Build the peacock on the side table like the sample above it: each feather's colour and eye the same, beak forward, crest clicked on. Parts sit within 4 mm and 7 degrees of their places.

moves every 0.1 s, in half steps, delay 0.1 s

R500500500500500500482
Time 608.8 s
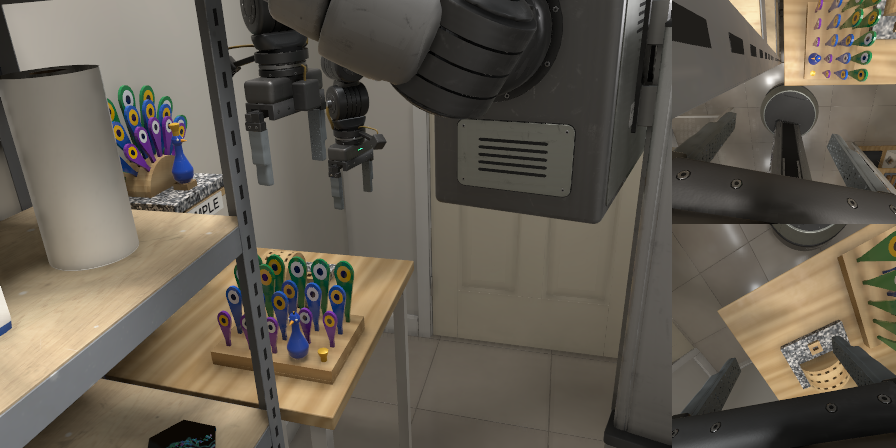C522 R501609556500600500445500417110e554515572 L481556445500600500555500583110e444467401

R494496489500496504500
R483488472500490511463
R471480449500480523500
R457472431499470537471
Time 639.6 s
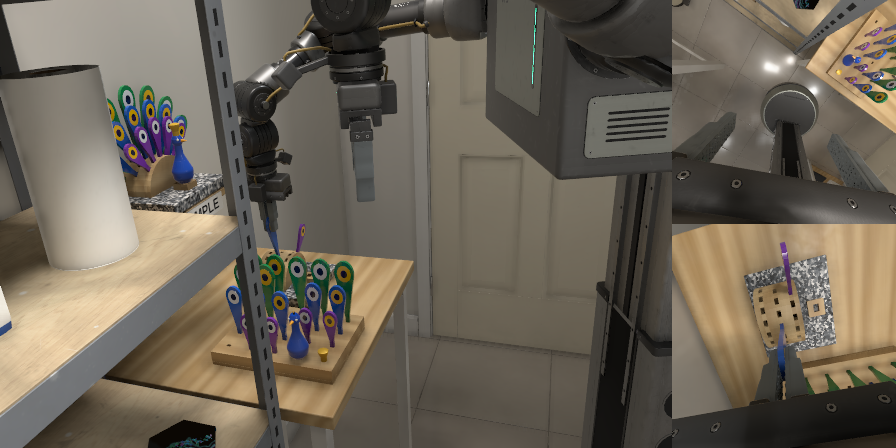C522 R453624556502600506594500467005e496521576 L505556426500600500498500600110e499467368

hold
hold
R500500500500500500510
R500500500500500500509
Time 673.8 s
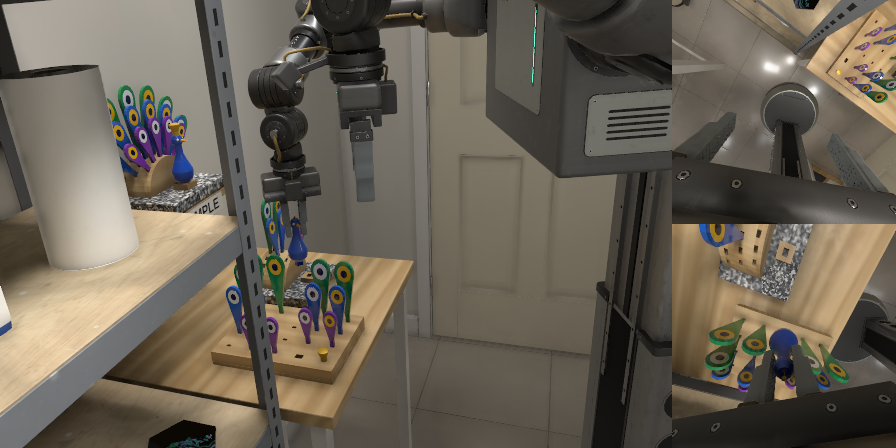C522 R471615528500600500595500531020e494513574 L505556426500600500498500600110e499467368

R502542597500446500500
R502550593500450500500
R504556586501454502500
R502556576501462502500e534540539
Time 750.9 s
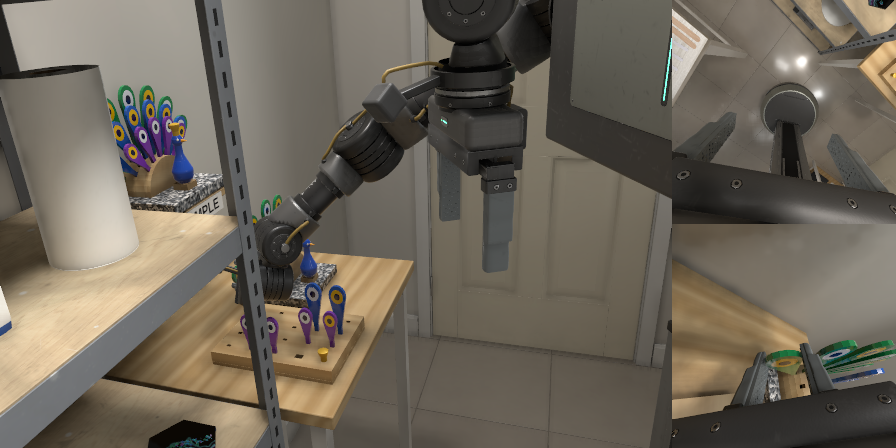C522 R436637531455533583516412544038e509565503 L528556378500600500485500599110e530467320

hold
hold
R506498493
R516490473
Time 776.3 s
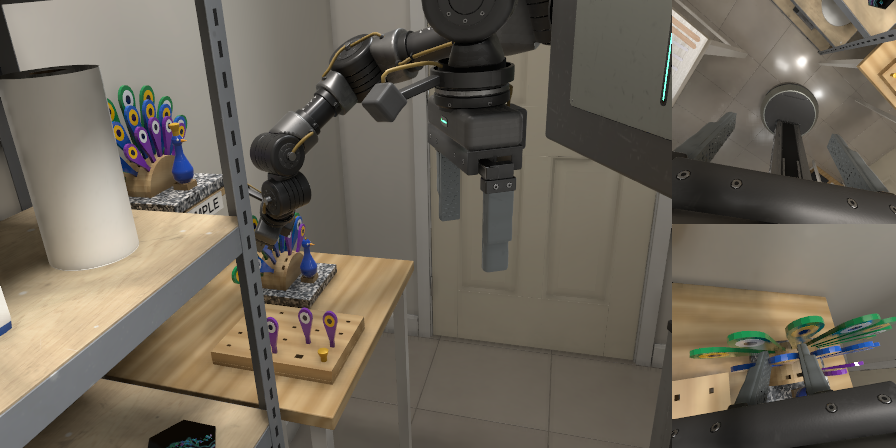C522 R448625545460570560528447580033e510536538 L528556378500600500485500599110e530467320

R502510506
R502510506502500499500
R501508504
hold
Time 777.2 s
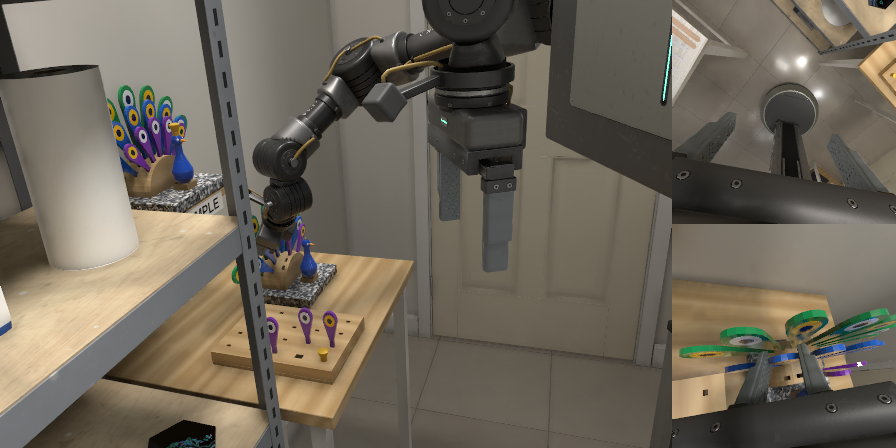C522 R448628546461569560528447580033e510537537 L528556378500600500485500599110e530467320

hold
R503496497
R513480483e496486500
R522464466498496501500
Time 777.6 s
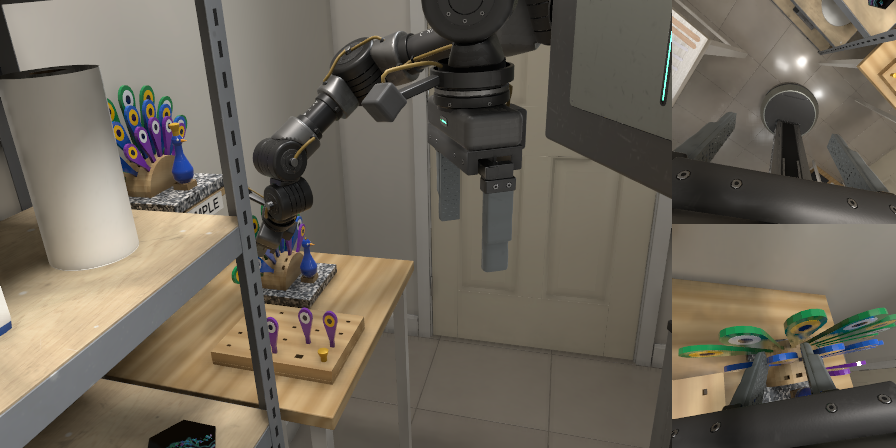C522 R449627545461569560528447580040e510536537 L528556378500600500485500599110e530467320

R528458449490480502500
R534466441484464502500
R537484437477452502500
R537504437475444501500
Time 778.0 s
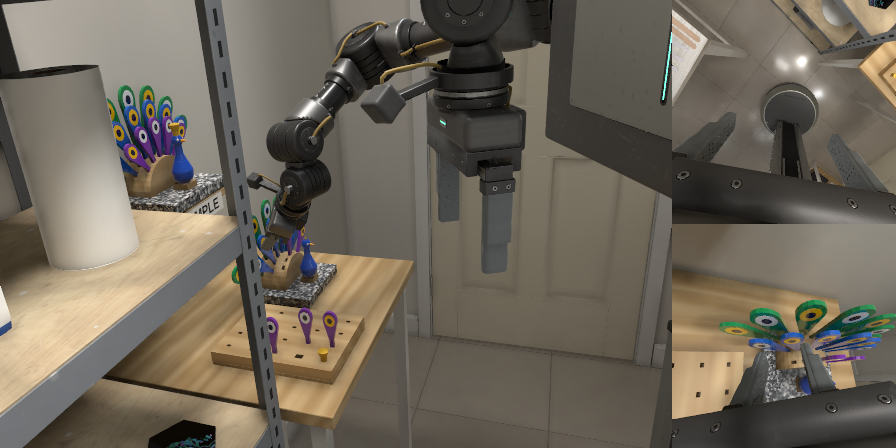C522 R455620533448574543510455589040e516529549 L528556377500600500485500599110e530467320

R532516441473442502500
R530520442471440502500
R529520445472440504500
R527518445472438504500
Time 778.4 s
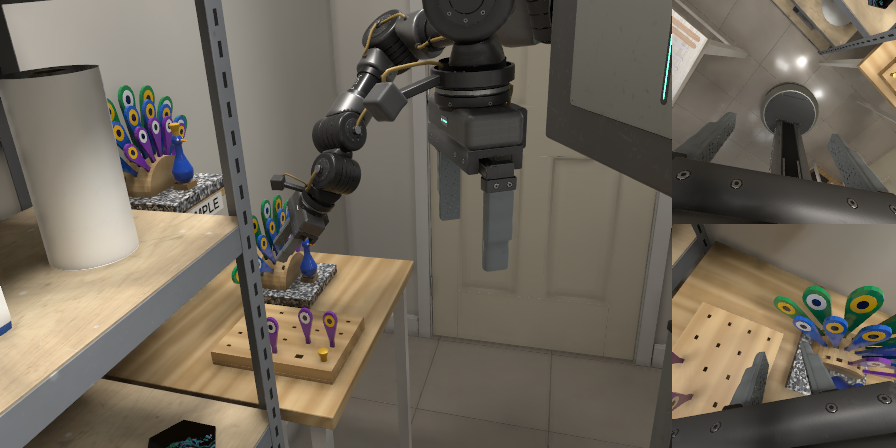C522 R462624522438578506474472592040e530527562 L528556378500600500485500599110e530467320

R527518445472438504500
R527518447472440504500
R531522446472440504500
R532522448472440504500
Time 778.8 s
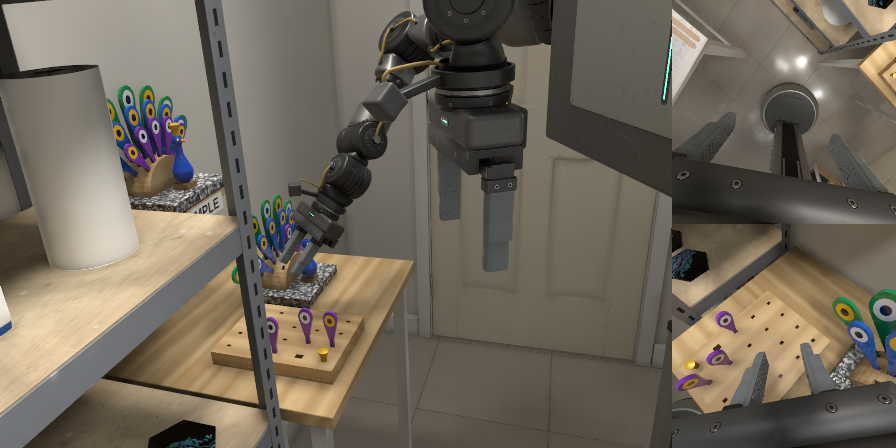C522 R467628511442574465438488577040e536529566 L529556378500600500485500599110e530467320

R533524445472440504500
R535526444472442504500
R534526447475448503500
R529526453480456503500
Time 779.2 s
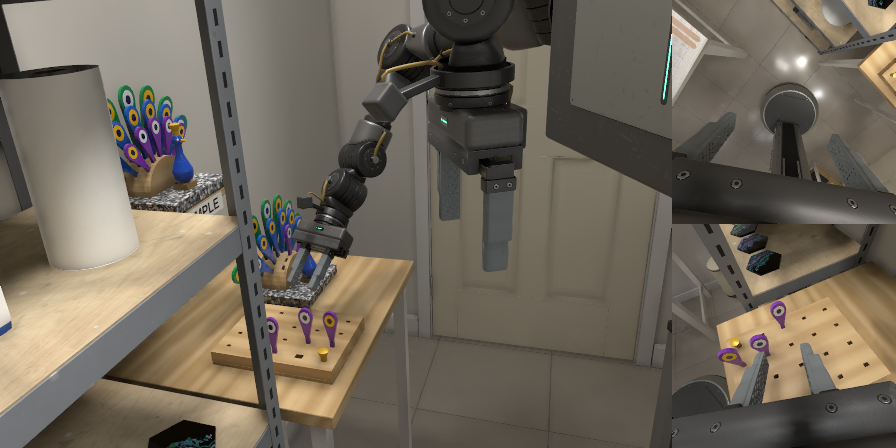C522 R474634500462563433412498548040e533536562 L528556378500600500485500599110e530467320

R517522460486470503500
R508518469492482501500
R502510482
hold
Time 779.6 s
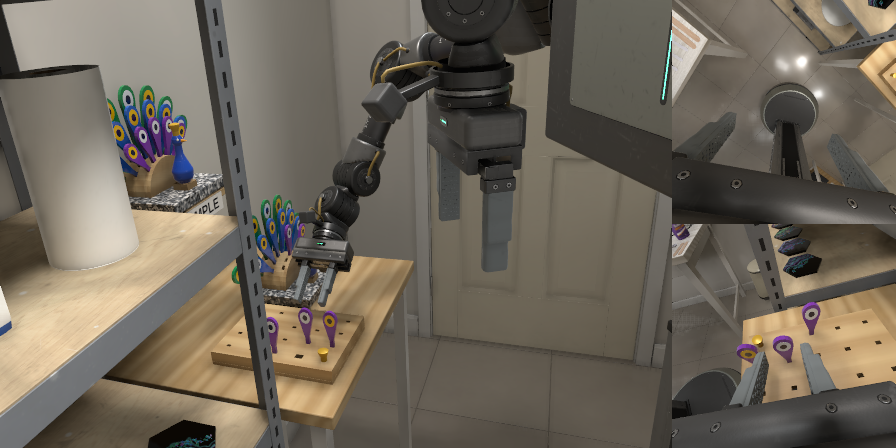C522 R476638493472558423406500534040e530542557 L528556378500600500485500599110e530467320

hold
R499500498
R494510485
R489522470
R488524466499500498500
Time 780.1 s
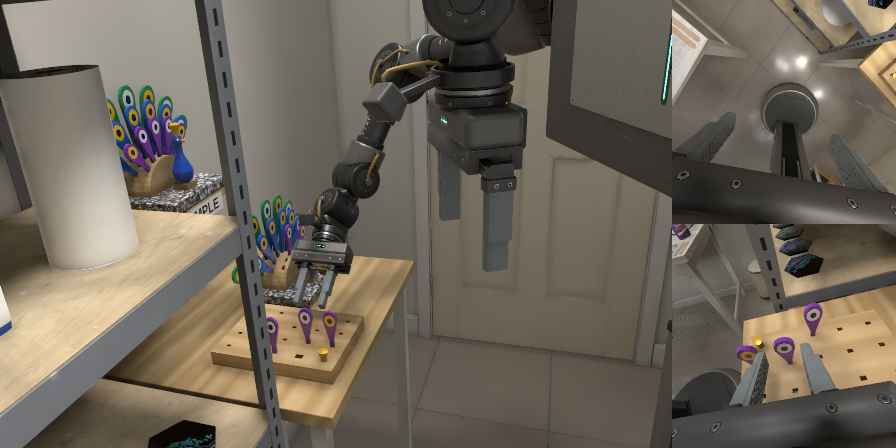C522 R476639491472558423406500534040e528544554 L529556378500600500485500599110e530467320

R490520472
R494512485500500500500
hold
hold
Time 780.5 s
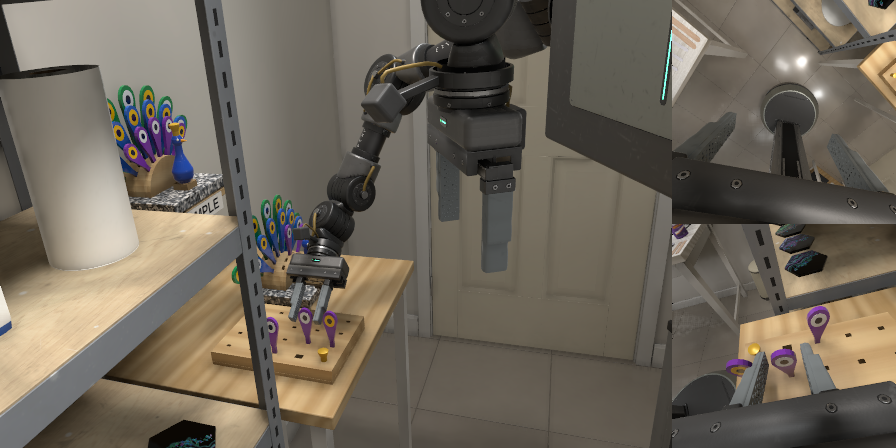C522 R474643487472557423406501534040e526547551 L528556378500600500485500599110e530467320

R500498500500500500461
hold
hold
hold
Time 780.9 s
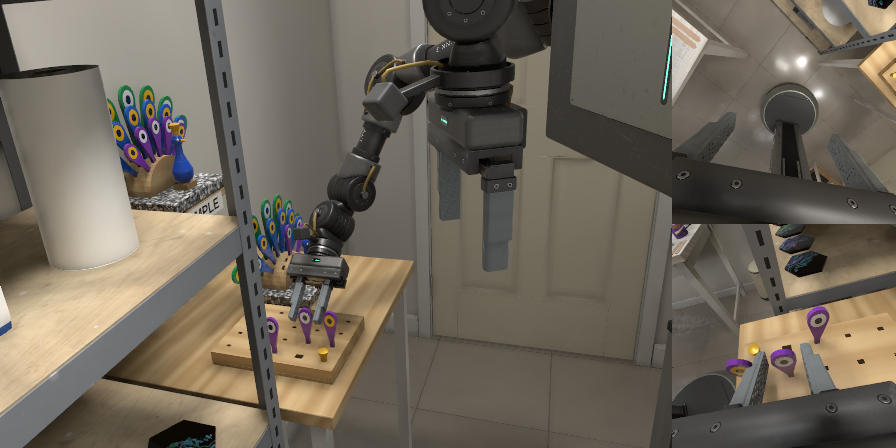C522 R474642487472557423406500534029e526547551 L528556378500600500485500599110e530467320

hold
hold
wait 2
R500476500
R501452502
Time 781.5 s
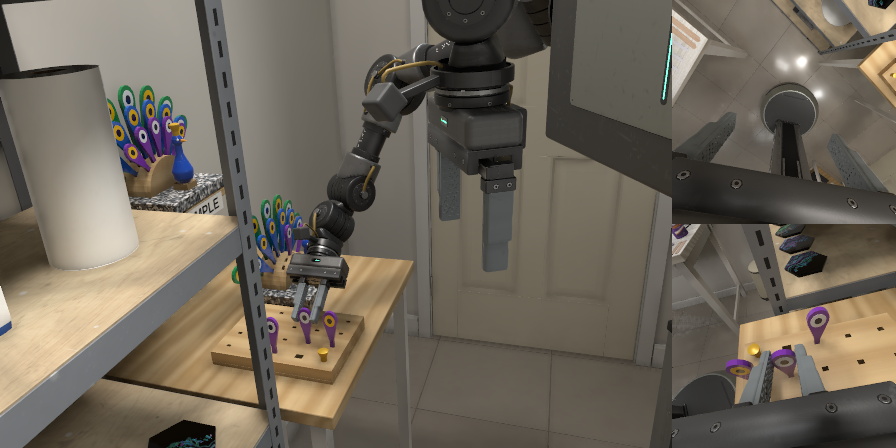C522 R474642487472558423406501534027e527546552 L528556378500600500485500599110e530467320

R500440511500504500500
R500442523497510499500
R497440548495520498500
R494438570492528496500
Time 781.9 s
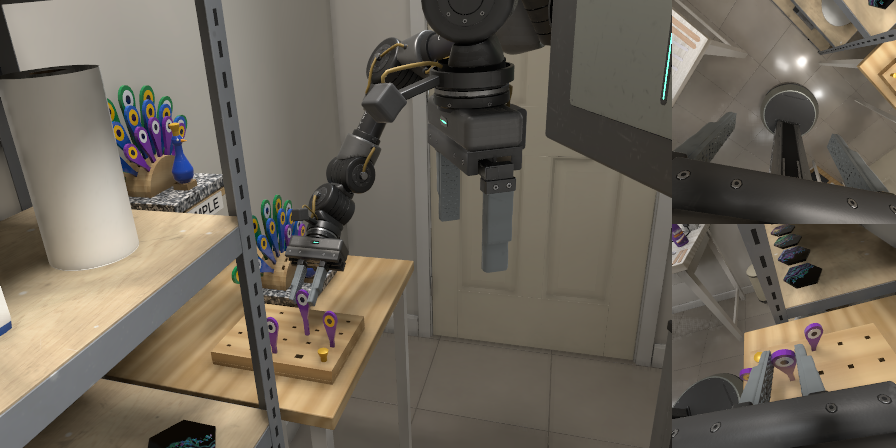C522 R474630490469557424408501539027e531537560 L528556378500600500485500599110e530467320

R492438588490538495500
R492442595488542496500
R492446599488546496500
R490448600490548495500
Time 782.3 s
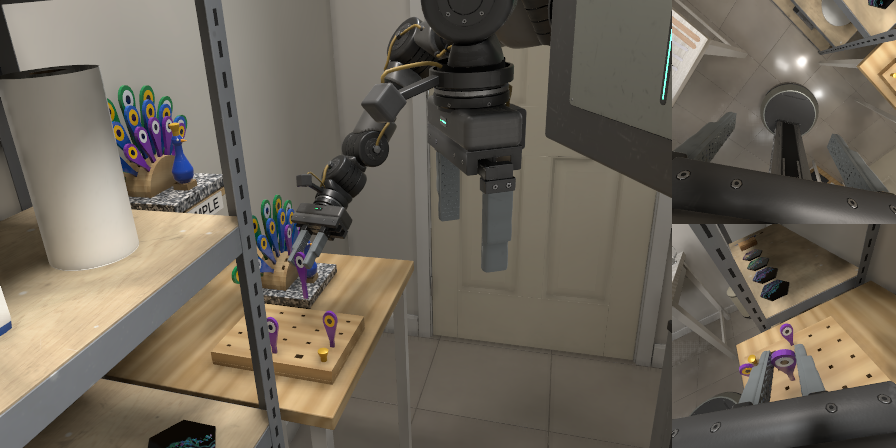C522 R472618508451553431422507562027e545529571 L528556378500600500485500599110e530467320

R489452602487552494500
R489456604487554494500
R491462608487554494500
R490466610487554494500
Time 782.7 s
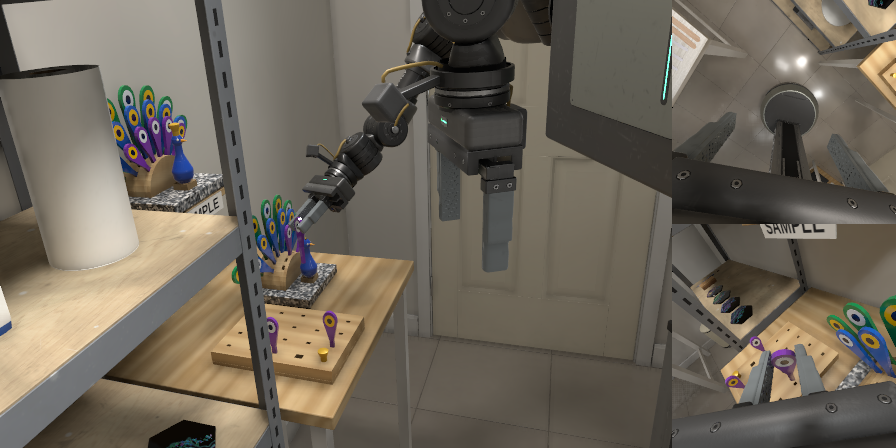C522 R470608530430551449450517585027e558523577 L528556378500600500485500599110e530467320

R490474612487554494500
R488482617487556494500
R485494616487554494500
R487510614489552493500
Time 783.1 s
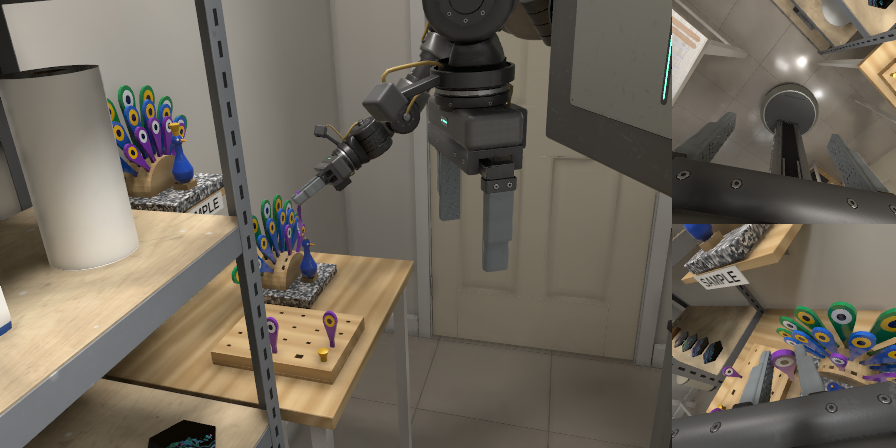C522 R468604553418550474487527595027e564519579 L529556378500600500485500599110e530467320

R484530600490548495500
R482552583492544496500
R483570553492538496500e450540480
R487574522494530496500
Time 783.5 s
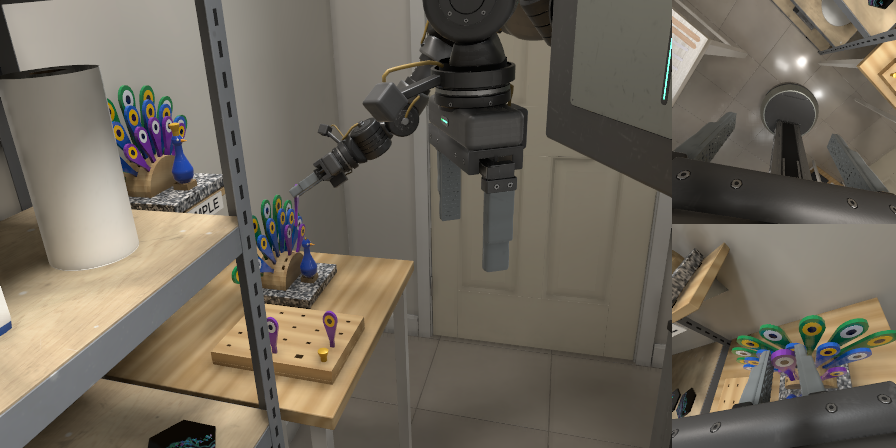C522 R465611573415552498519534592027e559524577 L529556378500600500485500599110e530467320

R489560500497520497500
R497546491499512498500
R498524490
hold
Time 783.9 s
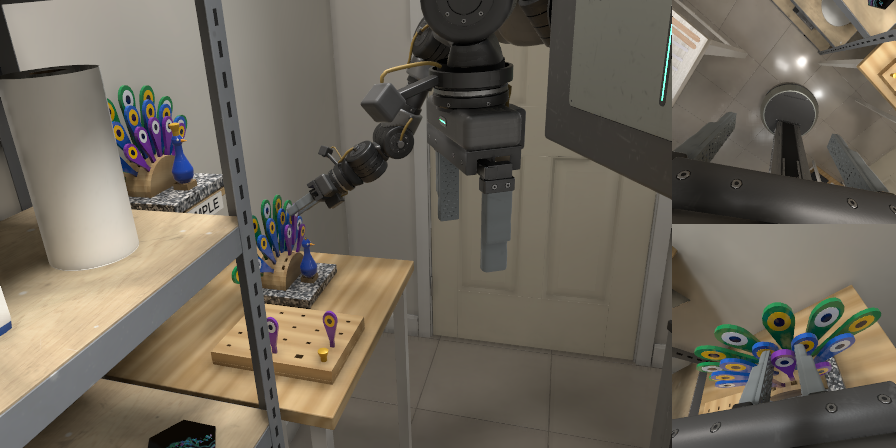C522 R464622574416553508531537588027e552531574 L528556378500600500485500599110e530467320

hold
R502500499
hold
R501504497499500498500
R500508496
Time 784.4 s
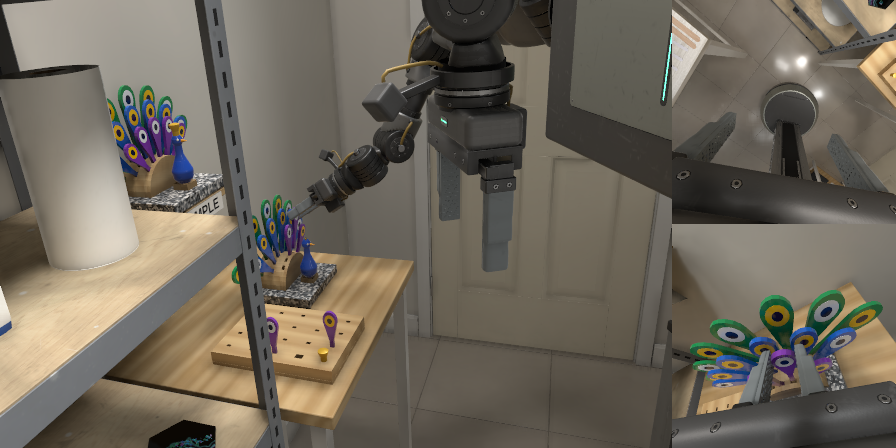C522 R464623573416553508531536588027e552531574 L528556378500600500485500599110e530467320

R500510494
R499510496
R499512496
R498512494
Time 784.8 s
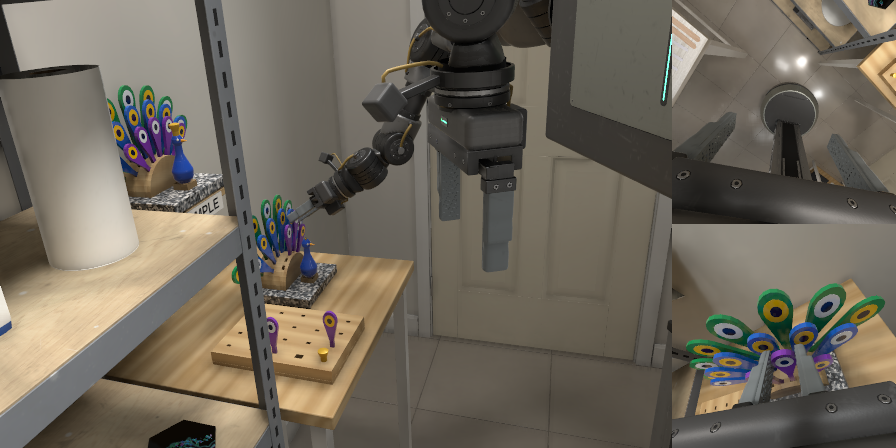C522 R464625573416554508531536588027e551532573 L528556378500600500485500599110e530467320

R500510494
R499510496
R499510496
R499510496498500501500
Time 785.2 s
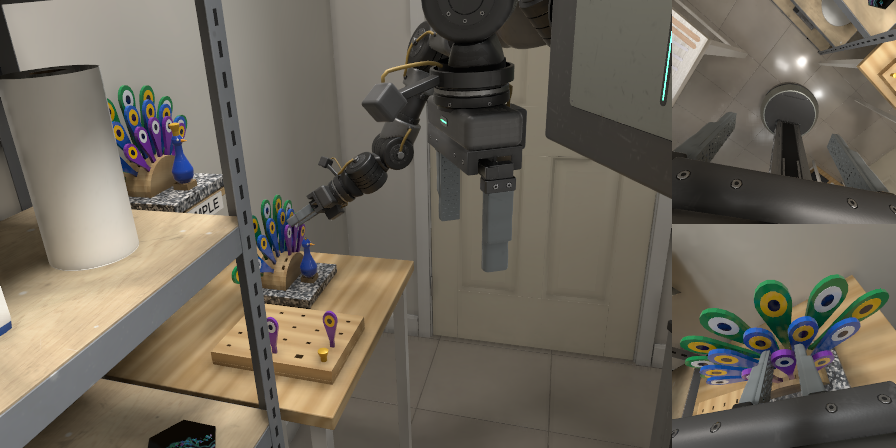C522 R463627572416554508531536588027e550534572 L528556378500600500485500599110e530467320

R500510496
R500512496
R499512496
R499508496
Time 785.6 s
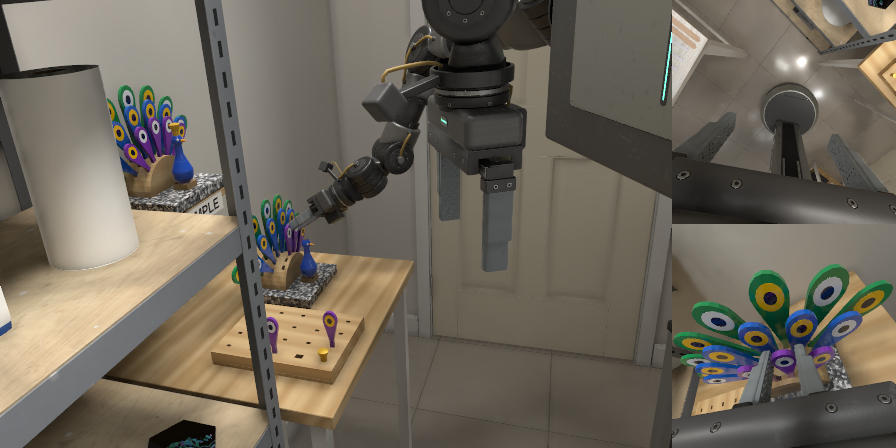C522 R463630571416554507531537587027e549536571 L528556378500600500485500599110e530467320

hold
hold
R500500500498500501510
R500500500498500501507
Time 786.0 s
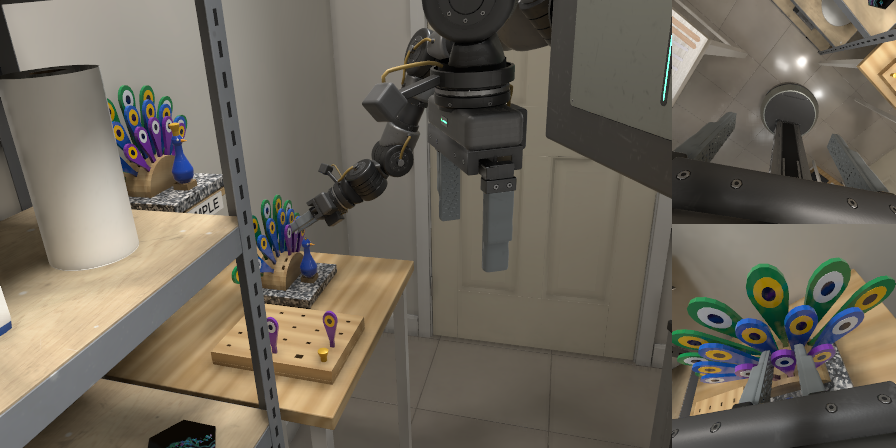C522 R463631571416553507531537587027e549537570 L528556378500600500485500599110e530467320

hold
hold
R504498500
R523488500
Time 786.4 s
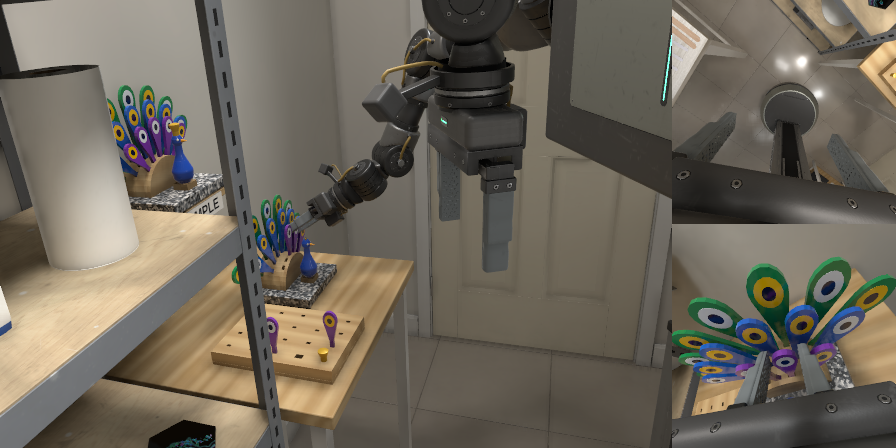C522 R463630570416553507531538587033e549537570 L528556378500600500485500599110e530467320

R544474497502498499500
R564464483503488503500
R572460463505476507506
R570468436507462508500
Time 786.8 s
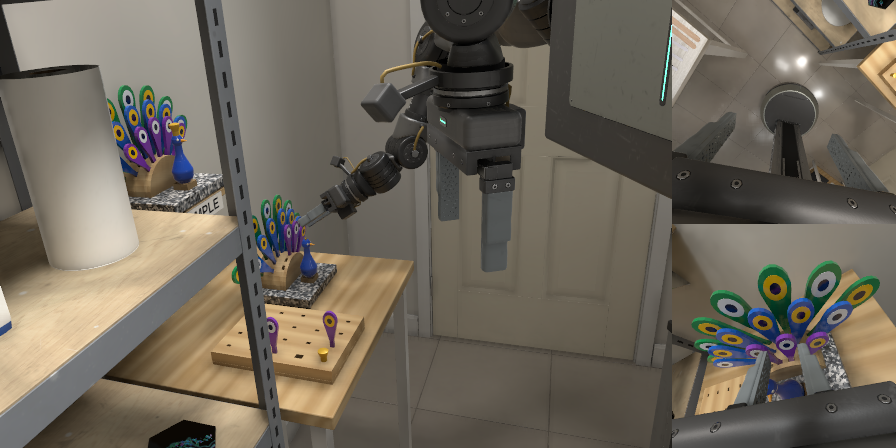C522 R475624567415552501524536590034e557531575 L528556378500600500485500599110e530467320

R558480410509452512500
R548494395509444514500
R541502391510440515500
R534506389512438515500
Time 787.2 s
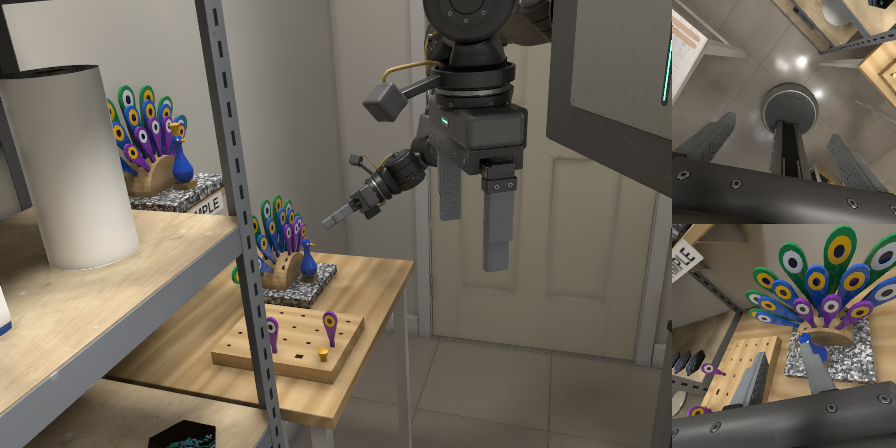C522 R485622547415546473486530594040e559531576 L528556378500600500485500599110e530467320

R530512391512438515500
R526518390512436515500
R522522392510436515500
R515526392510436515500
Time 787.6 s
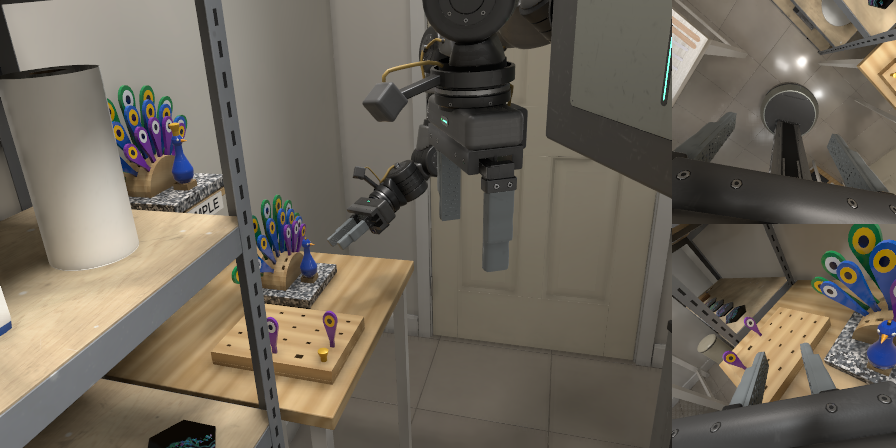C522 R490625525429541442445518581040e555536573 L529556378500600500485500599110e530467320

R509532392512438515500
R502536395511442513500
R496538397511444513500
R493538407510452511500
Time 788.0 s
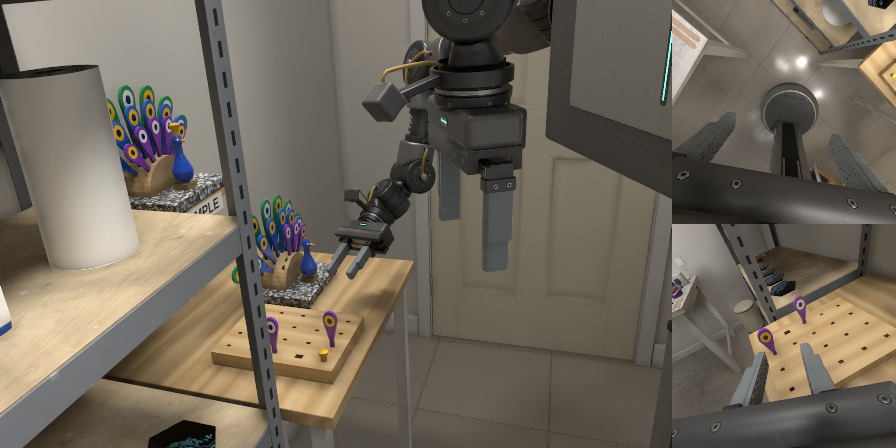C522 R491632503454541421415506552040e544543566 L528556378500600500485500599110e530467320

R491534422507464508500
R489528442506476504500
R490520461503486503500
R496510482
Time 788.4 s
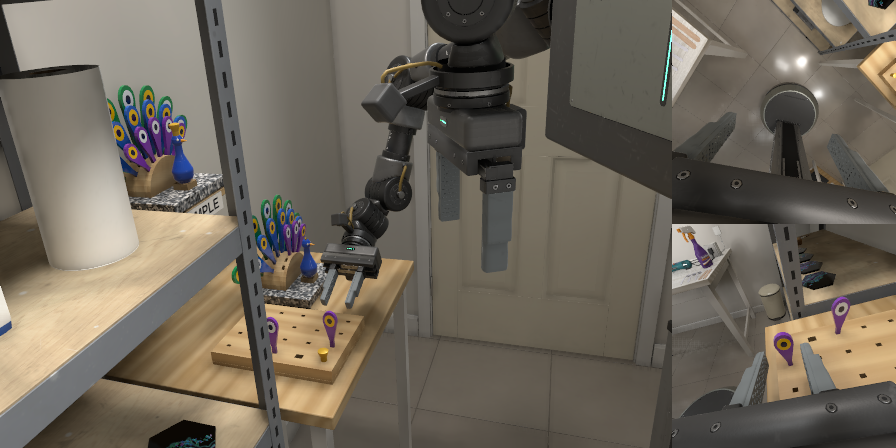C522 R489638490469542415406500534040e535549558 L528556378500600500485500599110e530467320

R500502494
hold
hold
R494508483499500498500
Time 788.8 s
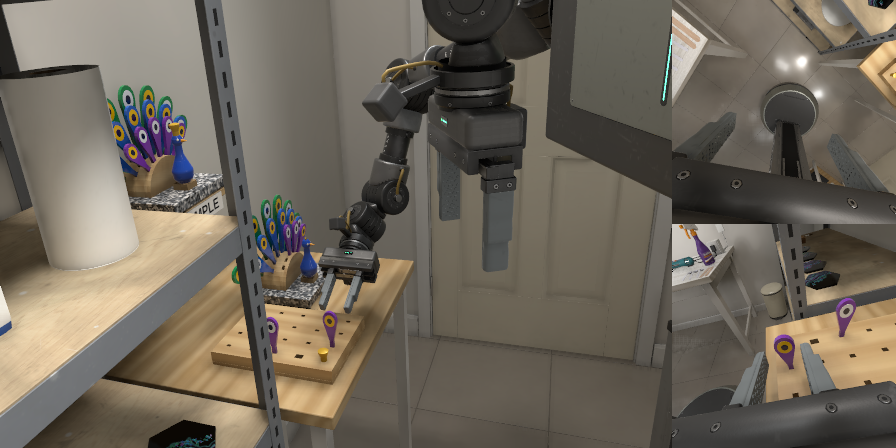C522 R489638490469542415406500534040e535549557 L528556378500600500485500599110e530467320

R487516464
R485518459
R489514470
R494508483
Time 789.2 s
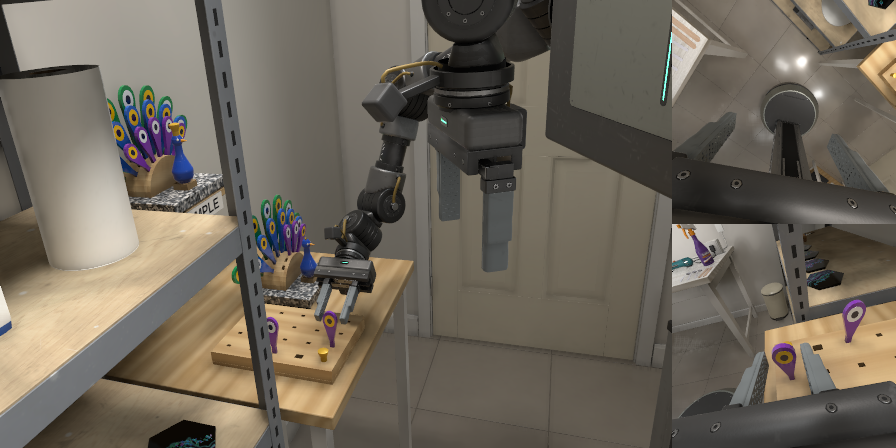C522 R486642483470542415406501534040e532553553 L528556378500600500485500599110e530467320

hold
hold
R501500502500500500460
hold
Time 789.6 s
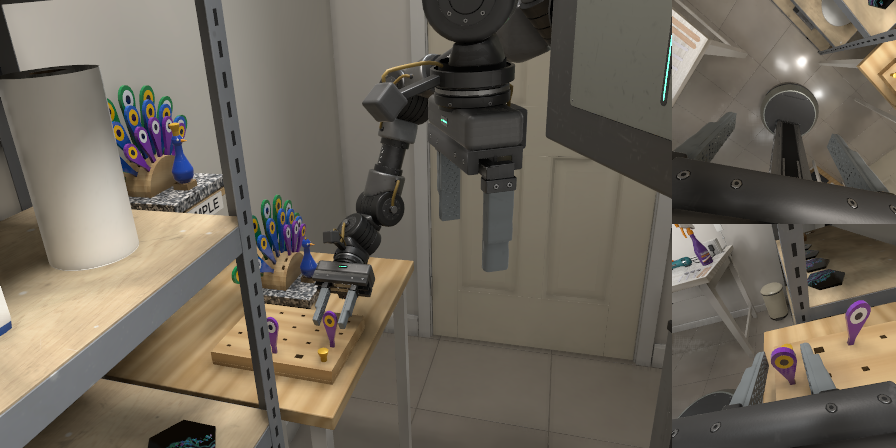C522 R486642482469542415406501534039e532553552 L528556378500600500485500599110e530467320

hold
hold
hold
hold
R500474500
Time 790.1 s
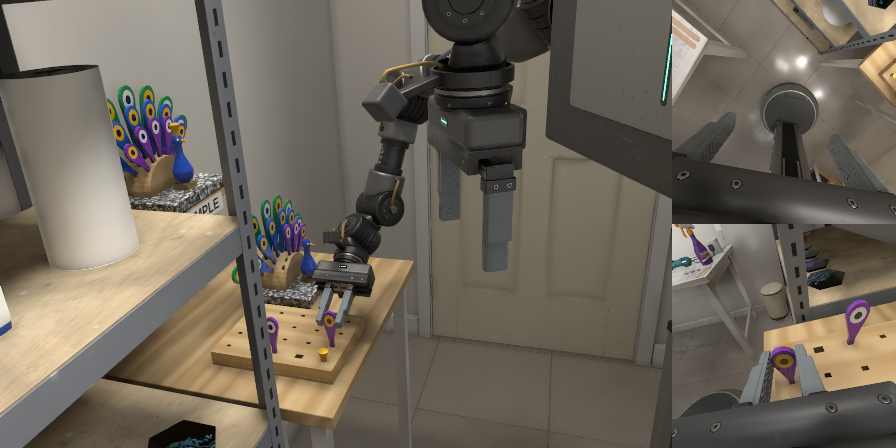C522 R486642482469542415406501534027e532553552 L528556378500600500485500599110e530467320

R500446500502502499500
R494420507507514502500e519430553
R484408514513528506500e538426563
R469414533521540509500
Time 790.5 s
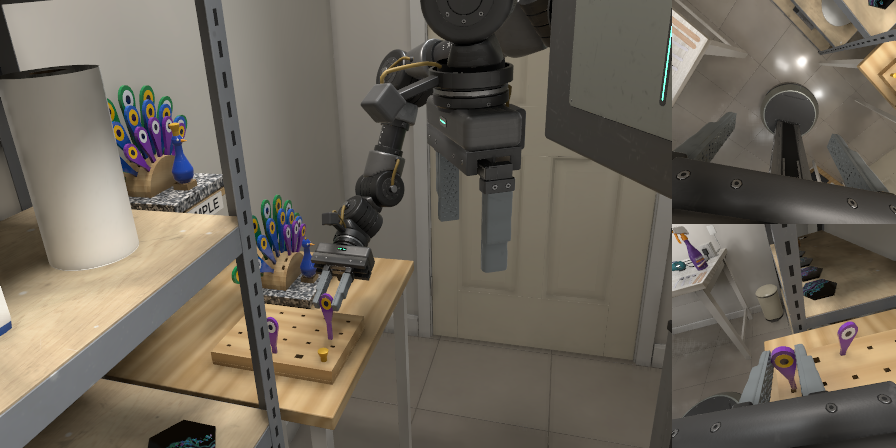C522 R484628484460546421410497543027e536541562 L528556378500600500485500599110e530467320

R458434548524548513500
R449456559526554514500
R446472562526558514500
R449486564528558513500
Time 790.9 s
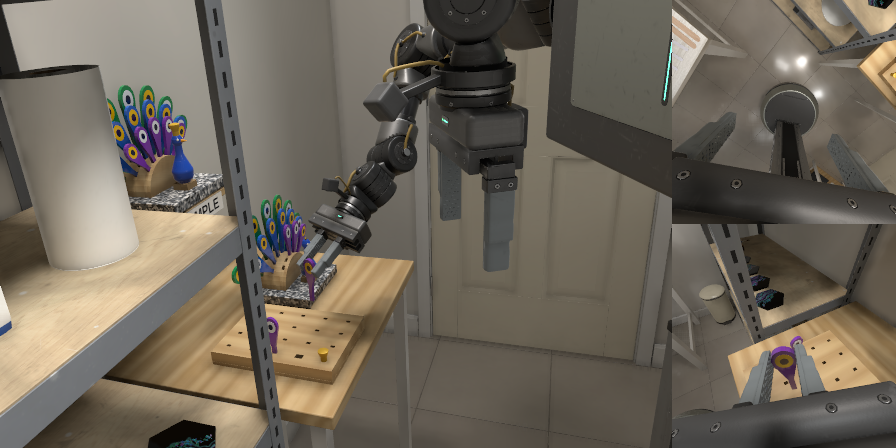C522 R475618495432553450432480571027e542534568 L529556378500600500485500599110e530467320

R451494565529558515500
R454504566529558515500
R453512569526558514500e466548461
R452520573526558514500
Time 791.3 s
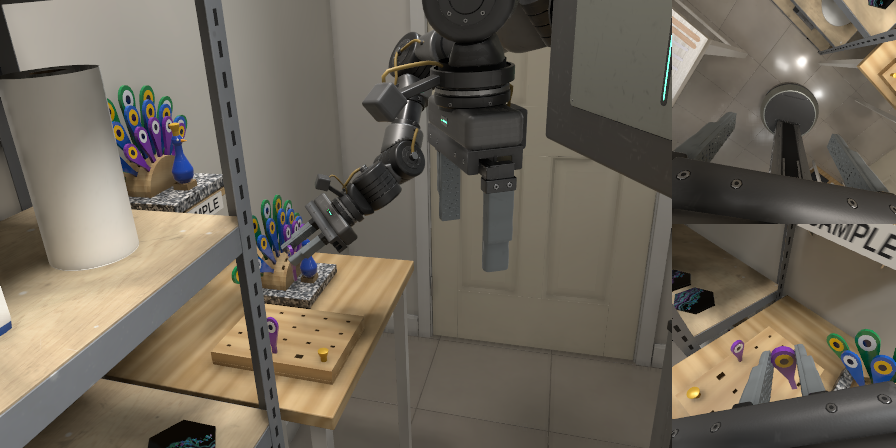C522 R465617509415552491467459585027e538541564 L529556378500600500485500599110e530467320

R454524577529558515500
R456530582528558513500
R457534586528558513500e455562425
R462534582524550513500
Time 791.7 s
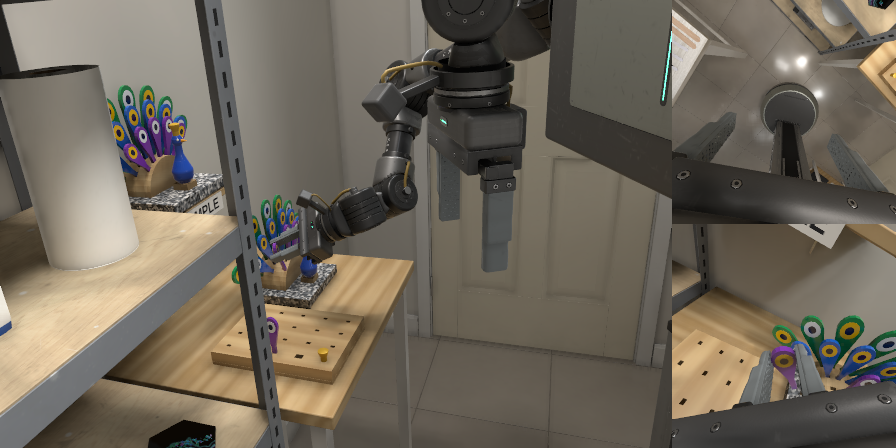C522 R456623526416542535505442581027e531553551 L528556378500600500485500599110e530467320

R467532572521540511500
R480528556513526506500
R490524538508516504500
R499514520
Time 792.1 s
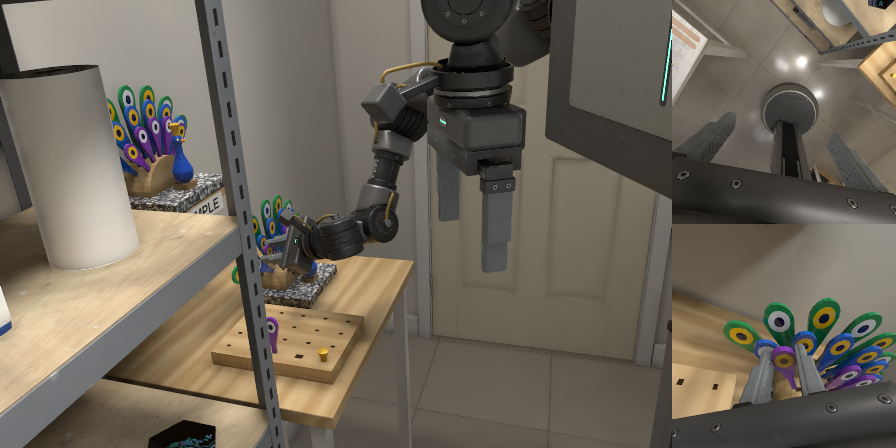C522 R451629538424533556524434571027e529561544 L528556378500600500485500599110e530467320

hold
R500500500
hold
hold
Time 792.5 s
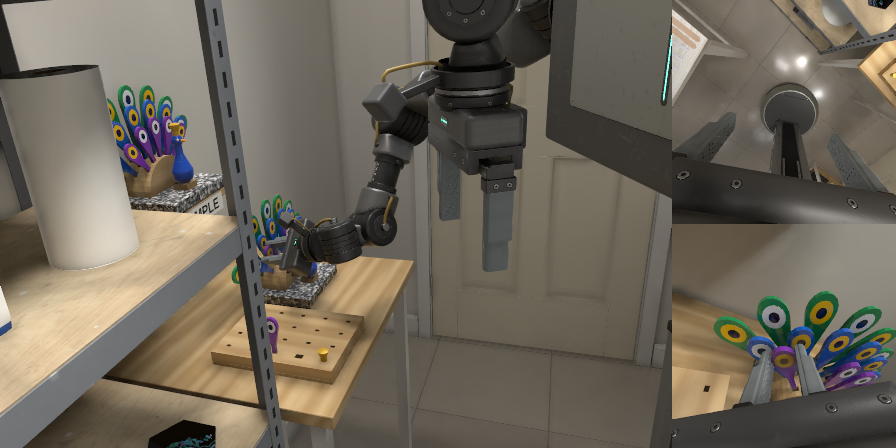C522 R451630539424532557525434571027e529561543 L528556378500600500485500599110e530467320

R501504502
R501506504
R502508506
R502508506
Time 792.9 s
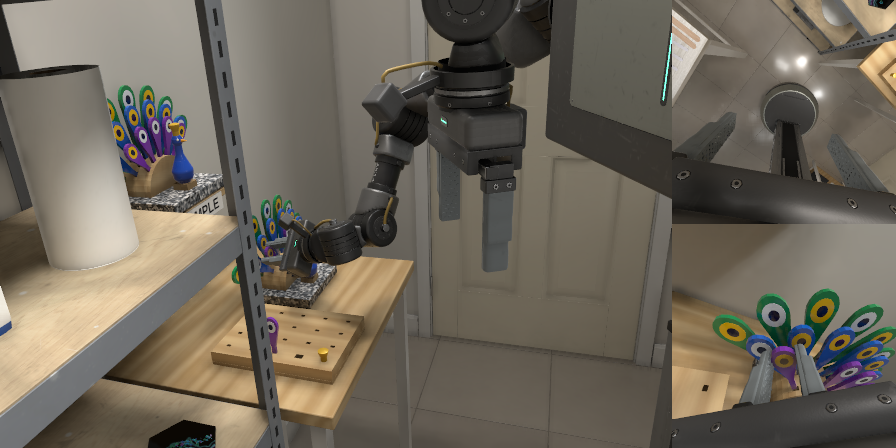C522 R452631540424532557525434571027e529562543 L528556378500600500485500599110e530467320

R503508508
R503508508
R503510508
R502510506502500499500
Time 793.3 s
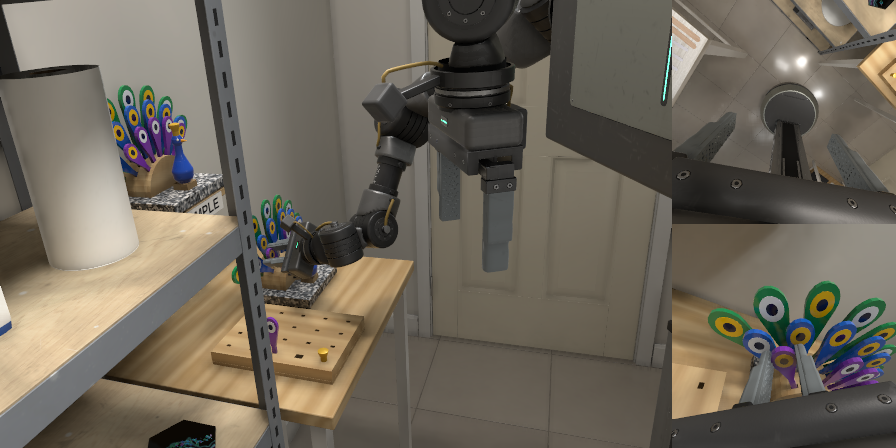C522 R452633541424532557525434571027e530563544 L528556378500600500485500599110e530467320

R502510506
R505510507
R505510507
R502508506
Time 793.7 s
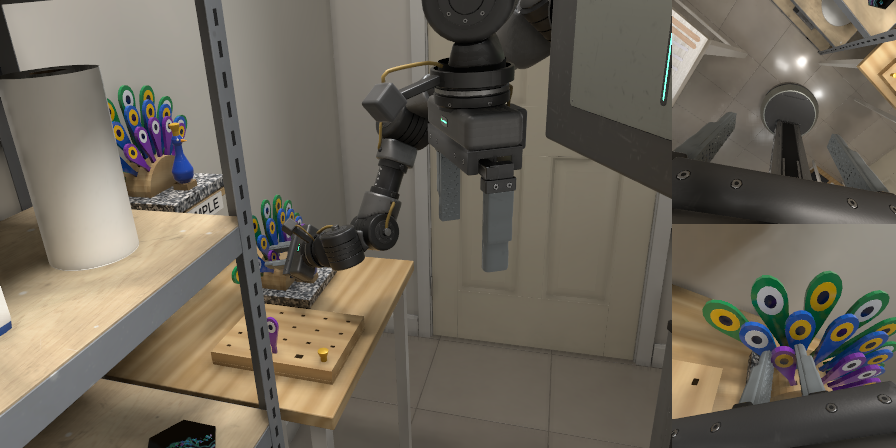C522 R453635543424532557525433570027e531564543 L528556378500600500485500599110e530467320

R502508506
R501506504
R501504502500500500500
hold
